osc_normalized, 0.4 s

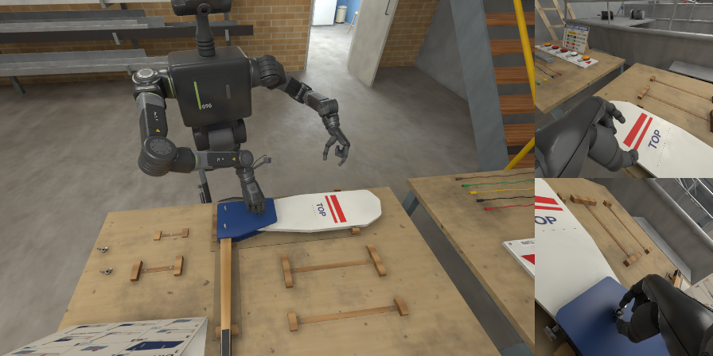R 369 70 74, 0 0 -100, 99 13 0, 10, tips 8 30 124, 17 65 126, 6 44 72, -10 40 64, -21 39 58. L 328 412 213, 37 -46 -81, -77 -64 1, 32, tips 15 -14 124, 15 -79 125, 6 -44 75, -10 -41 66, -21 -39 60. Base. Camera 968 -92 863, -68 23 -70, 32 95 0

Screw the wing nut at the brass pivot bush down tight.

[-0.002, -0.004, -0.006, -0.006, 0.000, -0.307, 1.00, -0.007, -0.013, 0.003, -0.007, 0.022, 0.004, 0.000, 0.001, -0.017, 0.000, 0.000, -0.010, -0.003, 0.007, -0.010, 0.000, 0.000, 0.000, 0.000, 0.000, 0.000, 0.33, 0.000, 0.000, 0.000, 0.000, 0.000, 0.000, 0.000, 0.000, 0.000, 0.000, 0.000, 0.000, 0.000, 0.000, 0.000, 0.000, 0.000, 0.000]
